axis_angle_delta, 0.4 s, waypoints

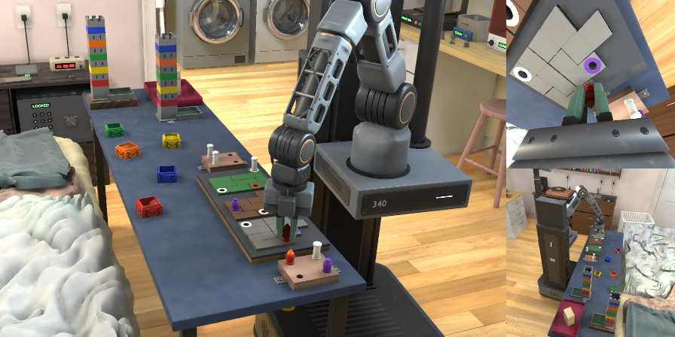R 287 -313 49, 0 0 -100, 42 91 0, 15. Base. Camera 1347 -699 707, -87 25 -42, 27 96 3

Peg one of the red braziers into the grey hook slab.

position: 0.0 0.0 -1.5; rotation: -0.64 -0.77 -0.02 0.1; gripper: 0.0
